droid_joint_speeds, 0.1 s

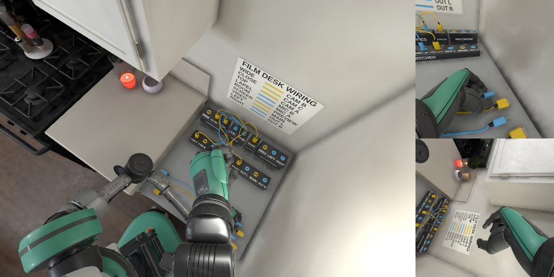R joints 112 -10 -29 68 54 -97 -43, 472 119 598, 74 2 -67, -3 100 0, 16, tips 15 25 124, 15 68 125, 7 44 74, -10 40 66, -21 39 59. L joints 66 26 -93 100 9 -60 135, 529 -65 14, 28 -60 -75, -91 -42 0, 10, tips 16 -29 125, 15 -64 125, 7 -44 74, -10 -40 66, -21 -39 59. Torso joints 289. Base. Camera 351 68 1028, 25 26 -93, 85 -52 8

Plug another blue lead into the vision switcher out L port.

[0.00, 0.00, 0.00, 0.00, 0.00, 0.00, 0.00, 0.83, 0.000, 0.000, 0.000, 0.000, 0.000, 0.000, 0.000, 0.000, 0.000, 0.000, 0.000, 0.000, 0.000, 0.000, 0.000, 0.00, 0.00, 0.00, 0.01, 0.00, -0.01, 0.00, 0.98, 0.000, -0.017, 0.000, 0.005, 0.015, 0.000, 0.000, 0.000, 0.000, 0.000, 0.000, 0.000, 0.000, 0.000, 0.000, 0.000, 0.000, 0.000, 0.00]
